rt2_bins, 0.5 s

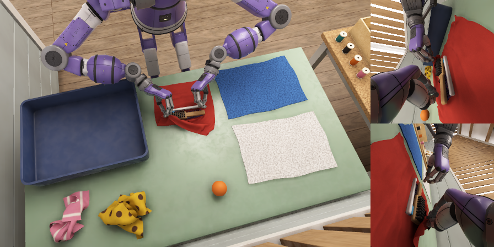R 439 -93 58, 74 0 -67, 30 90 33, 0, tips 15 40 125, 21 50 126, 7 49 125, -13 47 122. L 437 68 54, 73 0 -68, -21 95 -23, 0, tips 13 -44 121, 23 -50 126, 3 -51 126, -13 -51 122. Base. Camera 883 -133 1040, -36 10 -93, 25 97 1

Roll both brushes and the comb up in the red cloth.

0 128 128 128 128 128 128 255 128 128 128 128 128 128 128 128 128 128 128 128 144 129 140 104 177 161 160 128 146 129 128 110 129 128 112 129 128 114 128 128 128 128
